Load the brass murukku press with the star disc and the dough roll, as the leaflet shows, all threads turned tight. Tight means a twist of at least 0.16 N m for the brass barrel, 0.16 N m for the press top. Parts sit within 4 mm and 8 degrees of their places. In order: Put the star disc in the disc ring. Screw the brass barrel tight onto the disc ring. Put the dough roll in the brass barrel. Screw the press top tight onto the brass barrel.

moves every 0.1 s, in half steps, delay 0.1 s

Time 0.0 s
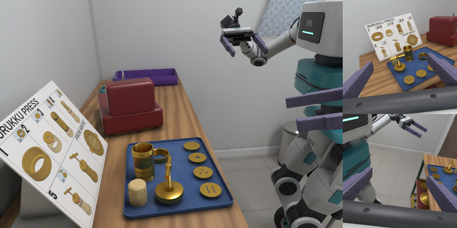C522 R578539500516539409401502484128e618559591 L561550369407525526527504596128e678574385

hold
B505500502
B516500508
B532500515
B545501521
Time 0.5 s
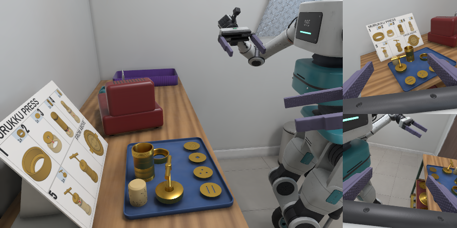C522 R571539499518539410402502482128e609559591 L557550368406525523525504597128e673574386

L496502499 B553501525
B555501526
B552501525
B544501521
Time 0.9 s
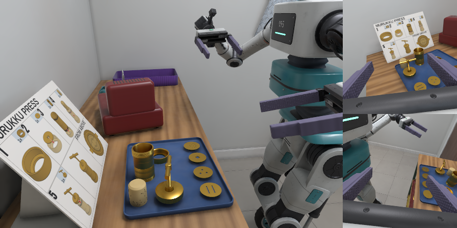C522 R545540494525539411404502474128e577559589 L542550363405525516518504598128e657574390

B532501515
B516501508
hold
L504498501
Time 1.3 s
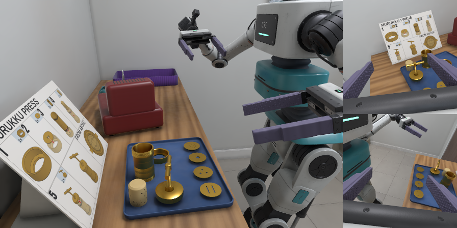C522 R535540492528539412404503471128e564559587 L536550360404525513515504599128e650574391

hold
hold
hold
hold
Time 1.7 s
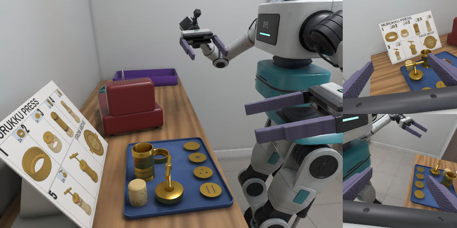C522 R536539492528539412404502471128e565559587 L537550360404525513515504599128e651574391

R496518481508506498460 L478510514497502493460
R489536459517512497460 L454522532496504485460
R484550441521518495460 L436532544493506478460
R483560433523522494500 L426536549492508476500
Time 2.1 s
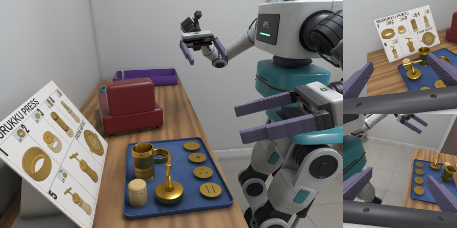C522 R534546484522547415402508479128e562559585 L528554366408535515518506598124e648571382

R482564430525524495500 L422536554492510473460
R481562432525526495460 L422534554491510474478
R483554440519524496480 L432530546493508478500
R486546449516520498500 L445526538496508481500e422480444
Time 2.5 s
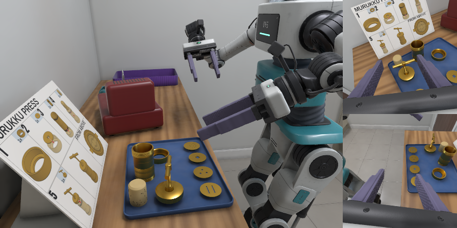C522 R530560469509561421401514499072e555559577 L512562377417552519526508596080e634562362

R487542455516520498500 L452524535497508483500e401522481
R487544452516522498500 L446524536495508482500e380552510
R484548448514522497500 L441526540496508481500e370546520
R482550444514524500500 L438528545495510479500e372528522
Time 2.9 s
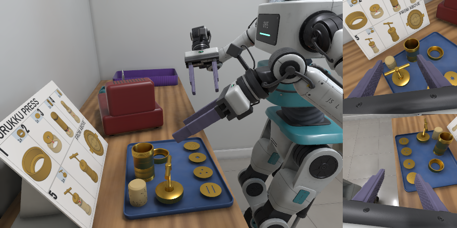C522 R527570458499570428402514516072e550560568 L500568386426564522533506594080e609569362

R482556437516528501500 L432532550496512478500e373510520
R481560432516532501500 L426534551497512476500e374500528
R480560430513534502500 L425536553497514476500e377498542
R481560432513534502500 L431536552496514478500e397490541
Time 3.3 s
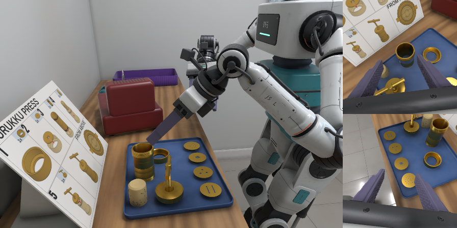C522 R522584442481578441410510542072e547563551 L483577398444579526544502590080e582570369

R481558432512534503500 L446534541497510483500
R481556432511534505500 L466528525500506490500
R481554432510534507500 L485516512
R482550437507532507500e509500419
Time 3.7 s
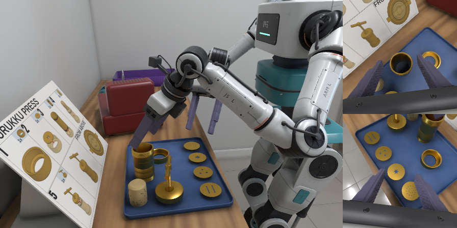C522 R518595429466582453421503562072e548565531 L476581403451583527548500588080e571568374

R487544455504524505500e500488447
R491532474502514504500e495486472
R495516489e495492489
hold
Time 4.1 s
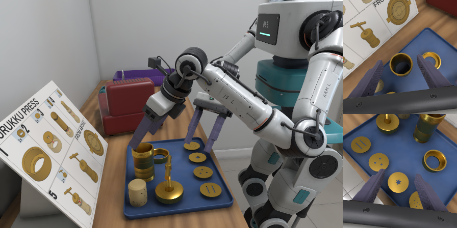C522 R516602422458581459430499571072e547563522 L476581403450582527547500588080e571569373

hold
R501522503498500499500e496498509
R499544504e493494514
R498544503e489488512
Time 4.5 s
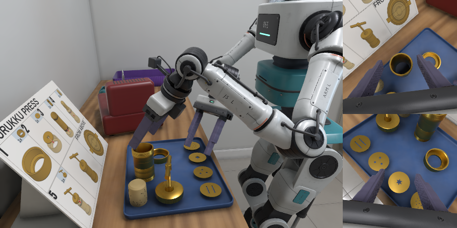C522 R516606422459581459430500571072e546562524 L476581403450582527547500588080e571568373

R500532500e488486507
R500518500e492490504
hold
hold
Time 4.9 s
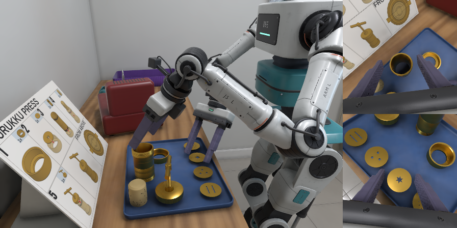C522 R516611422459581459429500571072e545560525 L476581403450582527547500588080e571568373

R502500501501500498482
hold
hold
hold
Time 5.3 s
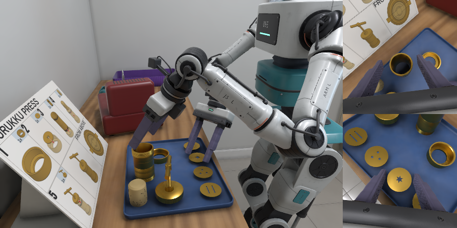C522 R516611422459582459430501571057e545560525 L476581403450582527547500588080e571568373

hold
hold
R484478502500498500495
R466458504
R439458507500496500500
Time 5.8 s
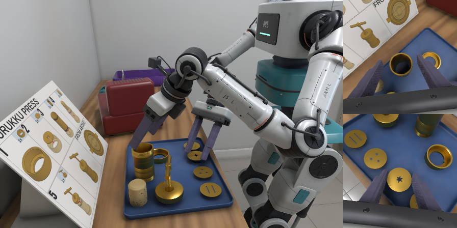C522 R511605423460582459429500570057e543558525 L476581403450582527547500588080e571568373

R415468508500492500500
R401478510499492502500
R401488510499492502500
R417500509499492502500
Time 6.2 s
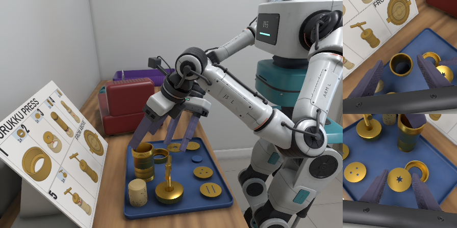C522 R491602425463582456424500565057e538551527 L476581403450582527547500588080e571568373

R438506506
R466506504499498502500
R490502500
hold
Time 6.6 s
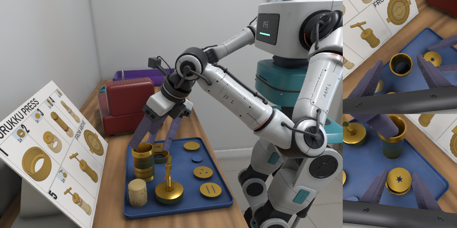C522 R484602426463581455423500564057e538549526 L476581403450582527547500588080e571568373

hold
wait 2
R503500499
hold
hold
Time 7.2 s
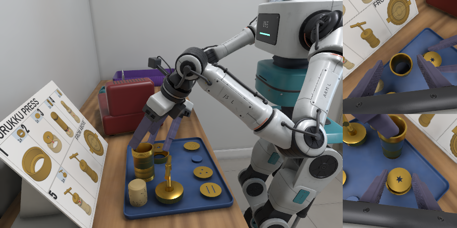C522 R485603426463581455423500564057e538549526 L476581403450582527547500588080e571568373

hold
R499512502501500498500
R498522503
R499522502
R500516500500500500511
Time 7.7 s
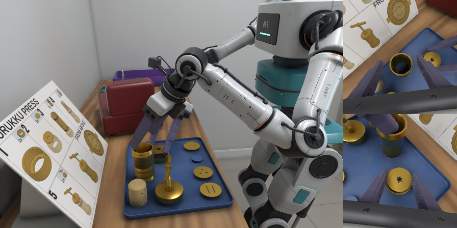C522 R485606426464582455423501564057e538550525 L476581403450582527547500588080e571568373

hold
R500502500
hold
hold
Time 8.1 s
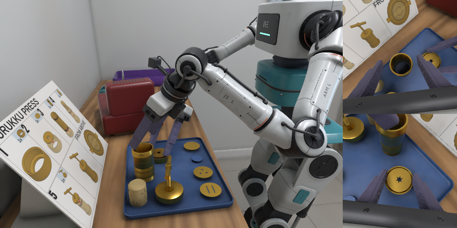C522 R485607426464582455423501564068e539551525 L476581403450582527547500588080e571568373

hold
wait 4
R497500501
hold
hold
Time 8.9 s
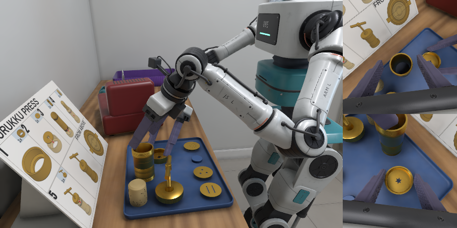C522 R484607426464582455423501564068e539551525 L476581403450582527547500588080e571568373

hold
R501494498493494503510
R501490498486488507500
R501492498479484513500
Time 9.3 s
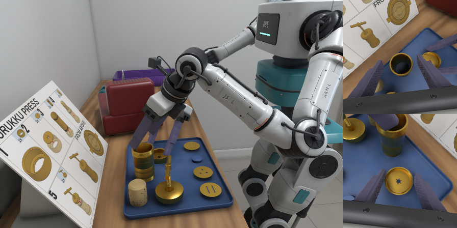C522 R484606426464578450420502560068e539552529 L476581403450582527547500588080e571568373

R502496497475482515500
R501500498475482515500
R501502498474482516500
R502508497475484515500
